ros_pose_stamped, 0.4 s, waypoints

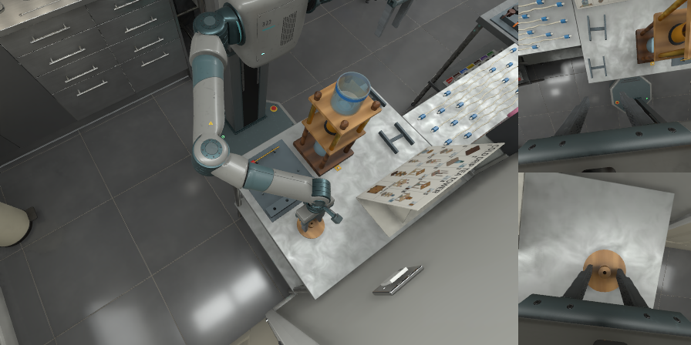R 730 -240 831, 17 0 -99, 1 -100 0, 58. L 352 311 1175, 0 0 -100, 0 -100 0, 73. Base. Camera 812 -561 1901, -31 23 -92, 56 83 2
right_pose: {position: {x: 0.7298, y: -0.2398, z: 0.8313}, orientation: {x: -0.996, y: -0.003, z: -0.086, w: 0.001}}
right_gripper: {position: 0.0576}
left_pose: {position: {x: 0.3523, y: 0.3108, z: 1.1745}, orientation: {x: -1.000, y: -0.001, z: 0.001, w: 0.001}}
left_gripper: {position: 0.0731}
base: {forward: 0.0000, left: 0.0000, turn_left: 0.000}

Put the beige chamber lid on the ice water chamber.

right_pose: {position: {x: 0.7302, y: -0.2399, z: 0.8300}, orientation: {x: -0.996, y: -0.001, z: -0.092, w: -0.001}}
right_gripper: {position: 0.0196}
left_pose: {position: {x: 0.3522, y: 0.3109, z: 1.1745}, orientation: {x: -1.000, y: -0.001, z: -0.001, w: 0.002}}
base: {forward: -0.0001, left: -0.0002, turn_left: 0.000}
